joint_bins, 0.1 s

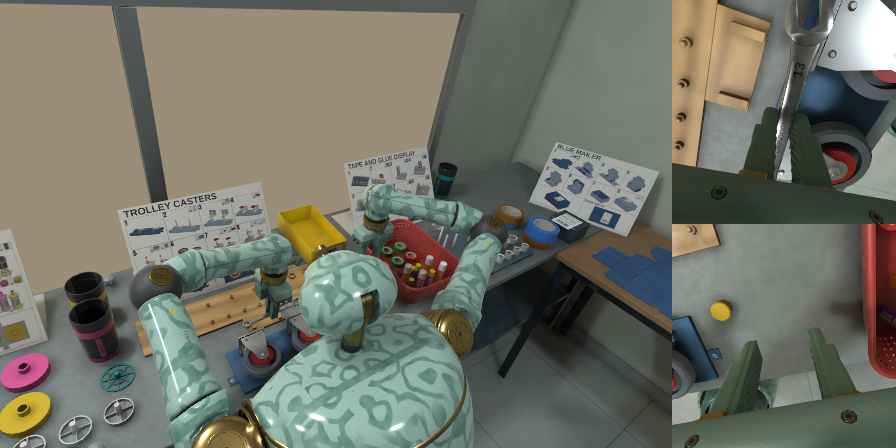R joints 148 64 -119 114 146 -112 83, 468 -325 176, 1 0 -100, -1 -100 0, 40. L joints 126 7 -105 95 138 -95 25, 475 -18 102, -1 4 -100, -100 -7 1, 13. Torso joints 188. Base. Camera -184 315 926, 64 -50 -58, -55 -83 10

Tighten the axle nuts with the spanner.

128 128 128 128 128 128 128 92 136 127 126 143 131 134 147 0 128 128 128 128
